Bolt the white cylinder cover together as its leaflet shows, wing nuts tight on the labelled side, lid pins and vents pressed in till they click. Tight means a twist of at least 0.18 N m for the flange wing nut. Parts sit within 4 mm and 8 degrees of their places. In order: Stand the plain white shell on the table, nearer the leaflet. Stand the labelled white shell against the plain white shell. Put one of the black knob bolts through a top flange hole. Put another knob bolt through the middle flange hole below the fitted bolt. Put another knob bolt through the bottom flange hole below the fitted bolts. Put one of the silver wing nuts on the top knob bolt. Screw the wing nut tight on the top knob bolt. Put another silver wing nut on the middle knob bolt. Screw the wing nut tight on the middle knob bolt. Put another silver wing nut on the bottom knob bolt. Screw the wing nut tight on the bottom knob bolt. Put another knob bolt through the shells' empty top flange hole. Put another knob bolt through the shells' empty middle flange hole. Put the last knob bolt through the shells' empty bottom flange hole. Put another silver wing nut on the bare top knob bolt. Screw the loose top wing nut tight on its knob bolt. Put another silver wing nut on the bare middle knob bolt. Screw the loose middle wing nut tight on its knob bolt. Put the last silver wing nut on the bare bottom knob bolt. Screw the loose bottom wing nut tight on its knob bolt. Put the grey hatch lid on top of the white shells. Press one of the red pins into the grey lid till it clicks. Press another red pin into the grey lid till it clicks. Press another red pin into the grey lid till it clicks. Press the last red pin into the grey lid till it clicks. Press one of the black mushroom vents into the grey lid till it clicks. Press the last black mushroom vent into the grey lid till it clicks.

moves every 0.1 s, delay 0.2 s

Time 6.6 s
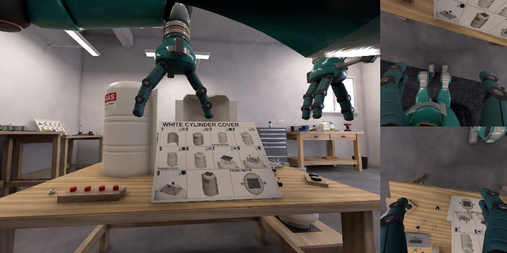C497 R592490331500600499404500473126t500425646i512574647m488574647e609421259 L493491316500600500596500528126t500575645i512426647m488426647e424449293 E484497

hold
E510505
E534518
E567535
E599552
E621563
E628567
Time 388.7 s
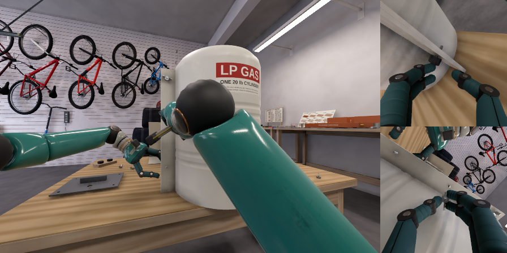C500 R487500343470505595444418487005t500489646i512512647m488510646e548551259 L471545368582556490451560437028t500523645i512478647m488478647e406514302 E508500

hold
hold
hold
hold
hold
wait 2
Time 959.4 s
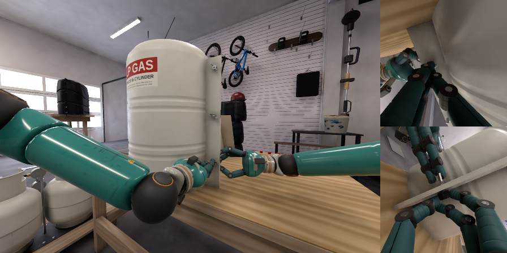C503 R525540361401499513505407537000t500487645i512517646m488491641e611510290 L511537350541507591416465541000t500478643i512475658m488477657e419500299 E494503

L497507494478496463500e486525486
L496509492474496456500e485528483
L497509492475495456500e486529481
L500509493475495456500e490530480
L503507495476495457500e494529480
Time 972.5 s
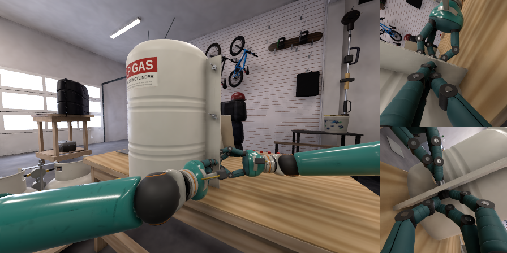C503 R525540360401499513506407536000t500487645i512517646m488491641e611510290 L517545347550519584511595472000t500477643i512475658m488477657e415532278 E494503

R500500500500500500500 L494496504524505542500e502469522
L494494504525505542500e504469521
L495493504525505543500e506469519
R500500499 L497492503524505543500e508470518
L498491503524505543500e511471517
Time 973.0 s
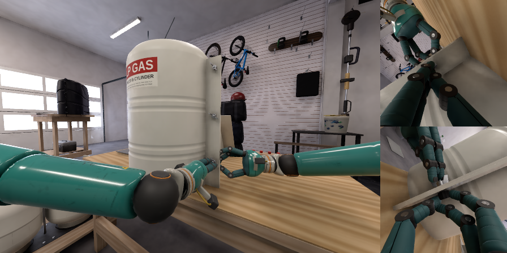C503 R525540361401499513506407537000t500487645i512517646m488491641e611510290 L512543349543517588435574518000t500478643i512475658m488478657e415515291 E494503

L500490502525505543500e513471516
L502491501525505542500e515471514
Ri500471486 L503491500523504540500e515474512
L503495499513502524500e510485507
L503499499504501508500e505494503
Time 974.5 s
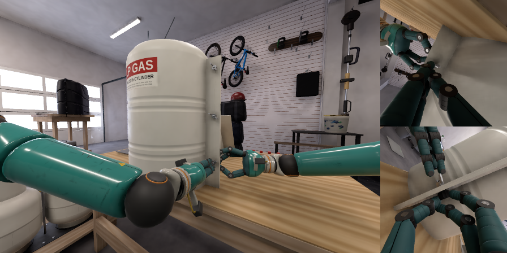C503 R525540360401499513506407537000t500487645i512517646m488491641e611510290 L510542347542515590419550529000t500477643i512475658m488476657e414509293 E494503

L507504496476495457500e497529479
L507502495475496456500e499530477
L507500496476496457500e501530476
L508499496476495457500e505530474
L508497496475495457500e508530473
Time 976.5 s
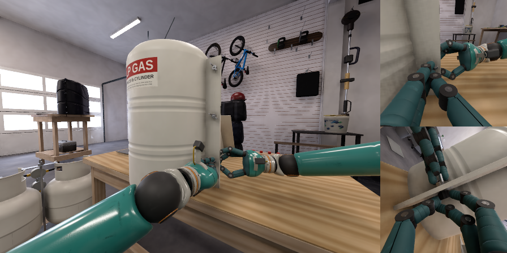C503 R525540361401499513506407537000t500487645i512517646m488491641e611510290 L521540345557512581580514442000t500477643i512475658m488477657e426549259 E494503

L494506503525505545500e484469533
L494505504525505544500e488468531
L493503504524505543500e491468529
L492501505524505543500e494467528
L492499505525505544500e497467526
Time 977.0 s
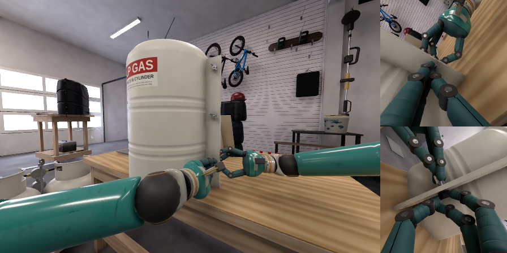C503 R525540360401499513506407537000t500487645i512517646m488491641e611510290 L518544346552518584529588463000t500477643i512475658m488477657e416534276 E494503

L493497505525505544500e500468524
L493496505525505544500e503468522
L494494504525505543500e505468521
L496492504524505543500e508469519
L497491504525505544500e510469518
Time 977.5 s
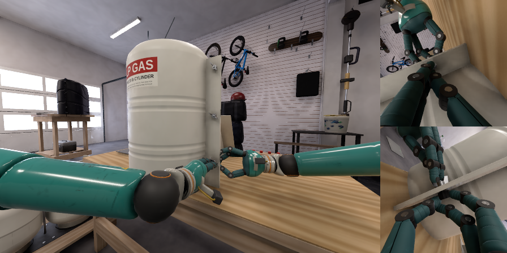C503 R525540360401499513506407537000t500487645i512517646m488491641e611510290 L513544349545518588449585508000t500477643i512475658m488478657e415516290 E494503

L498490503525505543500e512469517
L500490502525505543500e514471515
L502490501525505543500e516470514
L503491500523504541500e518472512
L503494499514502525500e512483507
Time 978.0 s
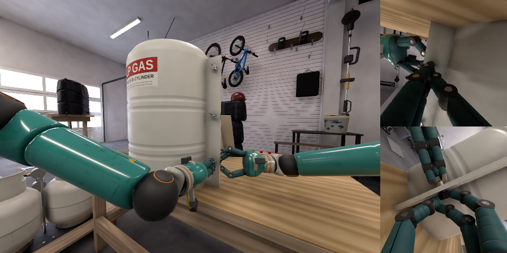C503 R525540360401499513506407537000t500487645i512517646m488491641e611510290 L511540351541511591409509540000t500477643i512475658m488478657e419500299 E494503

L502498500505501509500
hold
hold
L499504497489498481500
L497507494478496463500e483526489
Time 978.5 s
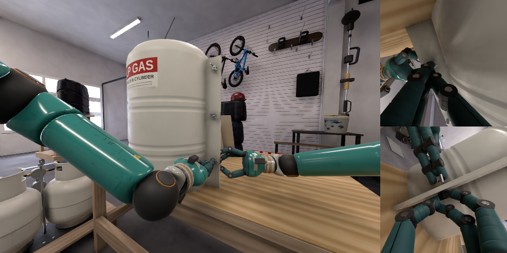C503 R525540361401499513506407537000t500487645i512517646m488491641e611510290 L511537351541507591416464541000t500477643i512475658m488478657e424492302 E494503

L496509491474495456500e481529486
L497509491475495457500e483529484
L499509493475495457500e486530483
L503507495476495457500e489529483
L505506496476495457500e492529482
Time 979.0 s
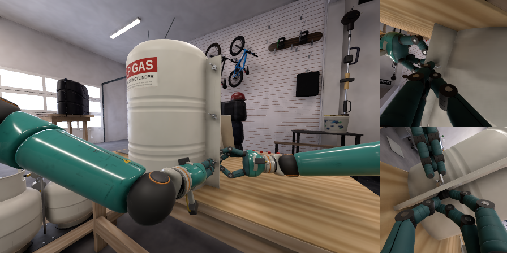C503 R525540360401499513506407537000t500487645i512517646m488491641e611510290 L510541348541514590412533535000t500477643i512475658m488477657e416504296 E494503

L506505496475495456500e494530481
L507504496476495457500e496530480
L508503495476495457500e498530478
L508500496476496457500e500529477
L508499496475496456500e502530475
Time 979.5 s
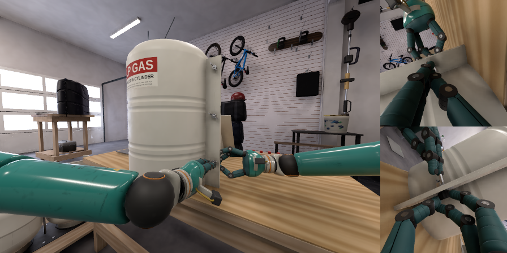C503 R525540360401499513506407537000t500487645i512517646m488491641e611510290 L513544345546519587469595495000t500477643i512475658m488477657e412520286 E494503

L507497496476495457500e505530473
L507495496476495457500e509531471
L506494497476495457500e512530470
L505493498475495457500e515529469
L504492499476496457500e519527468
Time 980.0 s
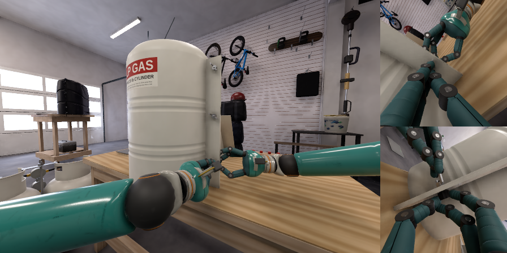C503 R525540360401499513506407537000t500487645i512517646m488491641e611510290 L517543343554517583547575453000t500477643i512475658m488477657e415537272 E494503

L503491499476495456500e523526466
L501491500476495457500e526523467
L500492502478496461500e527519470
L501495505487497476500e520510484
L504499506497499494500
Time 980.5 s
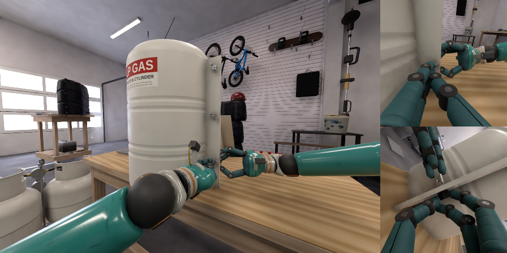C503 R525540360401499513506407537000t500487645i512517646m488491641e611510290 L520539342557510582582489444000t500477643i512475658m488477657e425551255 E494503

L506504506510502517500
L505507505520504535500
L502509504525504543500e476477536
L499509502525505544500
L496508502525505544500
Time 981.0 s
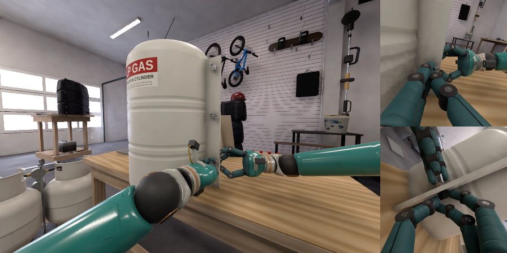C503 R525540360401499513506407537000t500487645i512517646m488491641e611510290 L522539345557510581582495443000t500477643i512475658m488477657e427550258 E494503

L495507502525505544500e482469533
L495506503525505544500e486467533
L494505504524505544500e490467531
L492503504525505544500e493467529
L492501505525505543500e495467526
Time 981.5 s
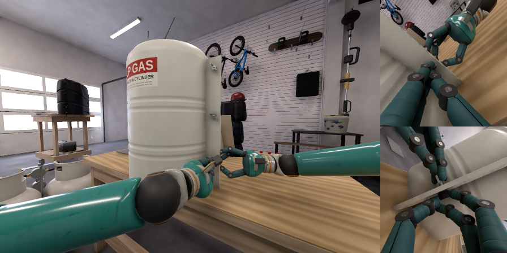C503 R525540360401499513506407537000t500487645i512517646m488491641e611510290 L519544346553517583544578456000t500477643i512475658m488477657e417535275 E494503

L492499505524505543500e499467524
L493498505524505543500e501468523
L493496505525505544500e504468522
L494494505525505544500e506469520
L496492504524505543500e509469518
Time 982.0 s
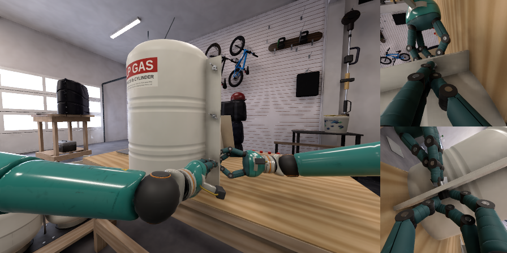C503 R525540360401499513506407537000t500487645i512517646m488491641e611510290 L514545349546519587464593499000t500477643i512475658m488478657e415518289 E494503

L497491503524505543500e511469517
L499490503525505543500e514469516
L500490502525505543500e515471514
L502490501525505543500e518471513
L503491500523504540500e519473511
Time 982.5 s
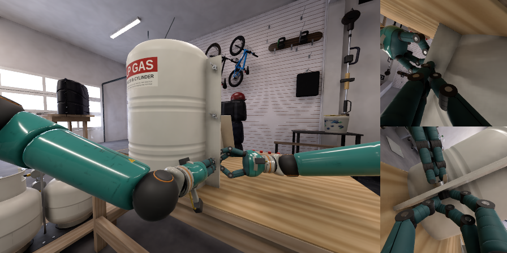C503 R525540360401499513506407537000t500487645i512517646m488491641e611510290 L511541351541513590411527537000t500477643i512475658m488478657e419501298 E494503

L503495500514502524500e512485506
L503498500504501508500e506495502
hold
hold
L499504496489498481500
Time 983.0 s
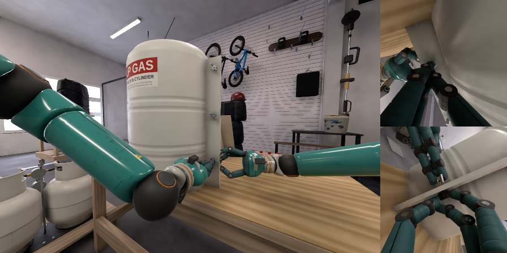C503 R525540360401499513506407537000t500487645i512517646m488491641e611510290 L511537351541507591416464541000t500477643i512475658m488478657e425490303 E494503

L497508493478496462500e482526490
L496510491475495456500e480530487
L497509491475495456500e481530485
L499508493475495456500e484530484
L503507496475495457500e487530483
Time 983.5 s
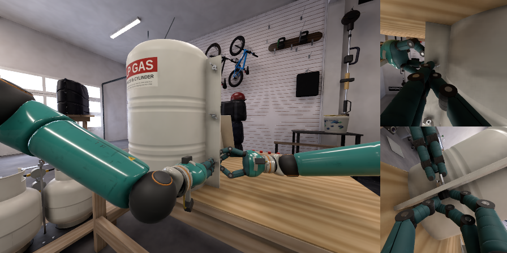C503 R525540360401499513506407537000t500487645i512517646m488491641e611510290 L510539349541512590409514539000t500477642i512475658m488477657e419499299 E494503

L505507496475495458500e491529483
L506506496475495457500e493529481
L507503496476495457500e495529480
L507502496476495456500e496530479
L508501495476496457500e498530478
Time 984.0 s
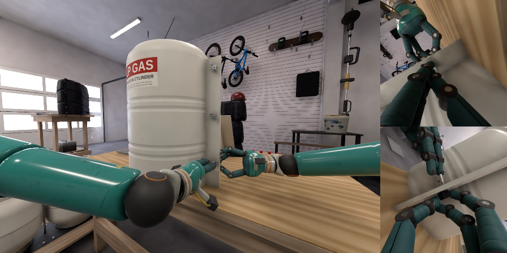C503 R525540360401499513506407537000t500487645i512517646m488491641e611510290 L512544346545519587453588505000t500477642i512475658m488477657e413515290 E494503

L508499495476496457500e501531476
L508496496475495457500e504531474
L507495497476495457500e507531472
L506494497476495457500e510530470
L505493498476495457500e513530469
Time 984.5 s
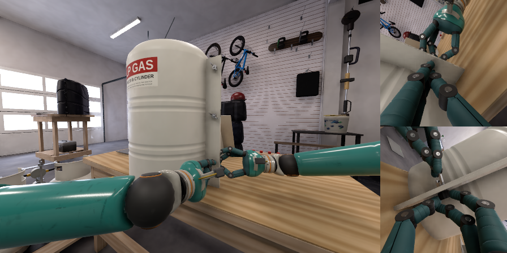C503 R525540360401499513506407537000t500487645i512517646m488491641e611510290 L517544343552519583533585459000t500477642i512475658m488477657e413531277 E494503

L504492499476495457500e517529468
L503492499476495457500e521527467
L501491500476495457500
L500492502478496460500
L501495505487497475500e525514477
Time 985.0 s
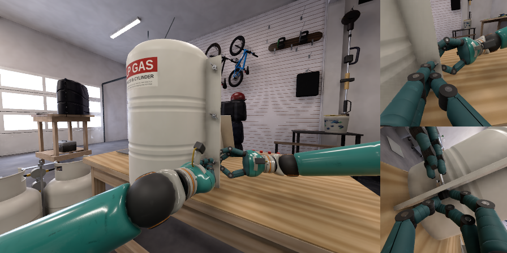C503 R525540360401499513506407537000t500487645i512517646m488491641e611510290 L520540342557512582581508442000t500477642i512475658m488477657e421547260 E494503

L504499507497499495500e515505493
L505504506510502518500e497494515
L505507505520504535500e482484530
L502509503524504542500e476478534
L499508501525505543500e476474534
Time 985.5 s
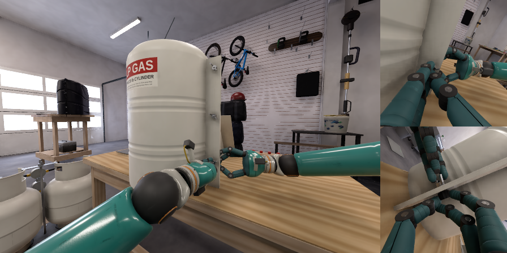C503 R525540360401499513506407537000t500487645i512517646m488491641e611510290 L521538345557509582581478446000t500477642i512475658m488477657e429552254 E494503

L497508502525505543500e478472533
L495507502525505544500e482470533
L494506503525505544500e485468532
L493505504524505544500e489468530
L492503504524505543500e493467528
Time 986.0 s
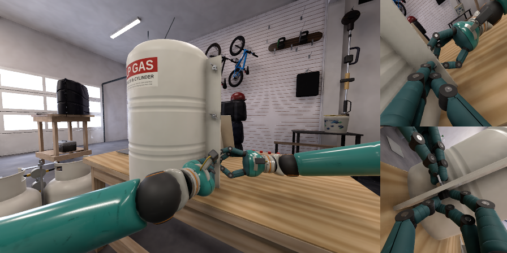C503 R525540360401499513506407537000t500487645i512517646m488491641e611510290 L520543346554516582557566450000t500477643i512475658m488477657e418538272 E494503

L492501505525505543500e496467526
L492499505525505543500e499468524
L493497505524505543500e501468523
L493495505524505543500e503469521
L494494505525505543500e506469520
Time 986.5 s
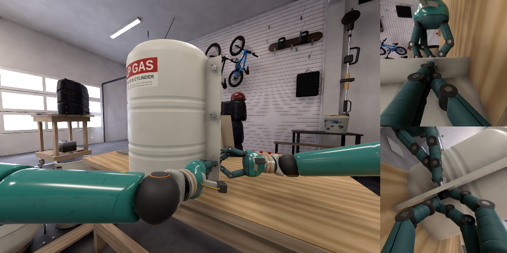C503 R525540360401499513506407537000t500487645i512517646m488491641e611510290 L515545348547519586479597490000t500477643i512475658m488478657e414521286 E494503

L496492504525505543500e509469519
L497491504525504543500e511469517
L499490503525505543500e513469516
L500490502524505543500e516469515
L502490501524505543500e517471513
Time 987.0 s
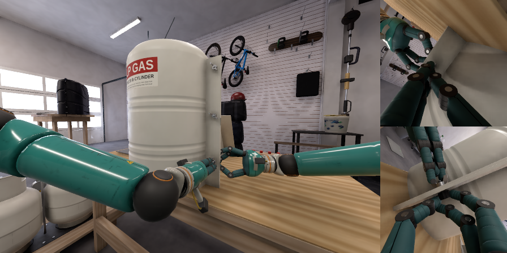C503 R525540360401499513506407537000t500487645i512517646m488491641e611510290 L511542350542514590416545532000t500477643i512475658m488479657e418505296 E494503

L504491500523504540500e518474511
L503495499514503524500e512485506
L503498499505501508500e505494502
L502500500500500501500
hold
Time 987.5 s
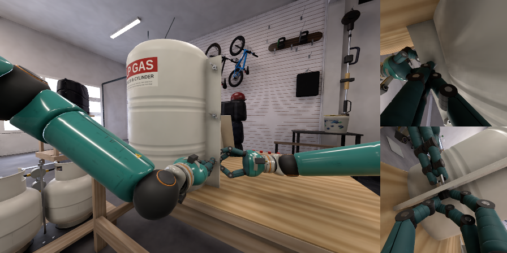C503 R525540360401499513506407537000t500488645i512518646m488491641e611510290 L511537351541507591415466541000t500477643i512475658m488478657e425490303 E494503

hold
L499504497489498481500
L497508494479496463500e481526490
L495510491475495456500e480530487
L496509491475495456500e480530485
